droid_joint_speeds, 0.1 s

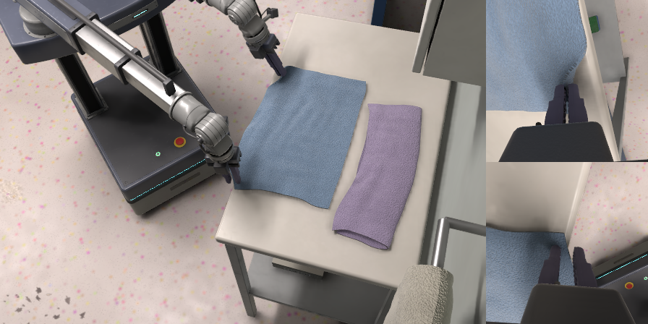R joints -16 154 161 4 -85 55, 752 43 815, 6 8 -99, -64 -76 -10, 14. L joints 13 10 13 -12 -69 -71, 534 332 834, 31 27 -91, -80 -44 -40, 3. Torso joints 562. Camera 1419 -190 2105, -47 19 -86, 51 86 -9

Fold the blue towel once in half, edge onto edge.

[0.00, -0.001, 0.000, 0.00, 0.00, 0.00, 0.89, 0.00, 0.001, 0.000, 0.00, 0.00, 0.00, 1.00, 0.010]
